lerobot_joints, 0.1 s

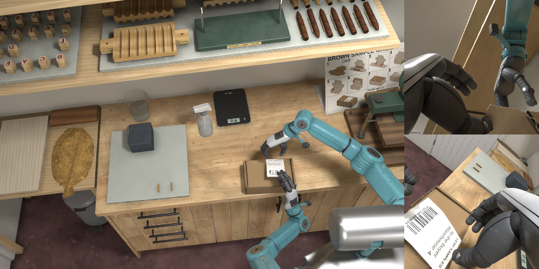R joints 75 15 -54 59 81 -76 -30, 584 -53 159, -10 5 -99, 41 91 0, 43, tips 15 18 125, 21 78 126, 4 74 126. L joints 41 2 -90 67 82 97 -65, 486 -23 152, 98 5 17, 18 -3 -98, 52, tips 15 -13 124, 22 -80 125, 4 -79 125. Torso joints 384. Base. Camera -90 483 1676, 51 -17 -84, -43 -90 -8
{"right_j1.pos": 75.3, "right_j2.pos": 14.6, "right_j3.pos": -53.6, "right_j4.pos": 58.6, "right_j5.pos": 81.2, "right_j6.pos": -76.0, "right_j7.pos": -29.9, "right_grip.pos": 45, "right_thumb_x.pos": 15.2, "right_thumb_y.pos": 18.4, "right_thumb_z.pos": 124.7, "right_index_x.pos": 21.2, "right_index_y.pos": 78.1, "right_index_z.pos": 126.0, "right_middle_x.pos": 4.2, "right_middle_y.pos": 74.2, "right_middle_z.pos": 125.7, "left_j1.pos": 40.8, "left_j2.pos": 1.6, "left_j3.pos": -90.2, "left_j4.pos": 66.5, "left_j5.pos": 82.0, "left_j6.pos": 97.4, "left_j7.pos": -65.4, "left_grip.pos": 54, "left_thumb_x.pos": 15.2, "left_thumb_y.pos": -12.6, "left_thumb_z.pos": 124.2, "left_index_x.pos": 21.6, "left_index_y.pos": -79.5, "left_index_z.pos": 125.3, "left_middle_x.pos": 4.4, "left_middle_y.pos": -79.3, "left_middle_z.pos": 125.5, "t1.pos": 384.3, "forward.pos": 0.0, "left.pos": 0.0, "turn_left.pos": 0.0}

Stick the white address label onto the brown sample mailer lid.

{"right_j1.pos": 74.4, "right_j2.pos": 15.6, "right_j3.pos": -54.8, "right_j4.pos": 60.9, "right_j5.pos": 80.8, "right_j6.pos": -74.3, "right_j7.pos": -29.0, "right_grip.pos": 35, "right_thumb_x.pos": 15.2, "right_thumb_y.pos": 20.4, "right_thumb_z.pos": 124.7, "right_index_x.pos": 21.2, "right_index_y.pos": 72.0, "right_index_z.pos": 126.0, "right_middle_x.pos": 4.2, "right_middle_y.pos": 69.2, "right_middle_z.pos": 125.7, "left_j1.pos": 40.9, "left_j2.pos": 1.6, "left_j3.pos": -90.3, "left_j4.pos": 66.5, "left_j5.pos": 81.8, "left_j6.pos": 97.3, "left_j7.pos": -65.7, "left_grip.pos": 54, "left_thumb_x.pos": 15.1, "left_thumb_y.pos": -13.0, "left_thumb_z.pos": 124.2, "left_index_x.pos": 21.5, "left_index_y.pos": -79.6, "left_index_z.pos": 125.2, "left_middle_x.pos": 4.5, "left_middle_y.pos": -78.8, "left_middle_z.pos": 125.5, "t1.pos": 384.4, "forward.pos": 0.1, "left.pos": 0.2, "turn_left.pos": 0.0}
